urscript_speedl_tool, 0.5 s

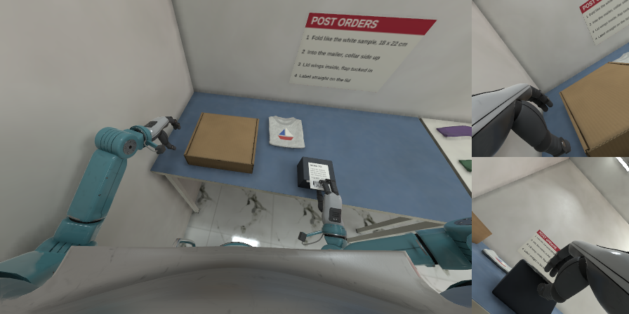R 313 542 229, 17 50 85, 9 -86 49, 25, tips 15 26 124, 21 66 125, 4 66 125. L -233 457 400, 21 94 27, -5 29 -96, 71, tips 15 -4 125, 21 -89 125, 5 -90 126. Base. Camera 620, 0 83 56, 100 0 0

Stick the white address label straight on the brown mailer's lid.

speedl(in_tool([0.000, 0.000, 0.000, 0.00, 0.00, 0.00]), a=5) # right
rq_move(230) # right
set_thumb([0.000, 0.010, 0.000]) # right
set_index([0.000, -0.018, 0.000]) # right
set_middle([0.000, -0.015, 0.000]) # right
speedl(in_tool([0.000, 0.000, 0.000, 0.00, 0.00, 0.00]), a=5) # left
rq_move(67) # left
set_thumb([0.000, 0.000, 0.000]) # left
set_index([0.000, 0.000, 0.000]) # left
set_middle([0.000, 0.000, 0.000]) # left
set_base([0.000, 0.000, 0.000])
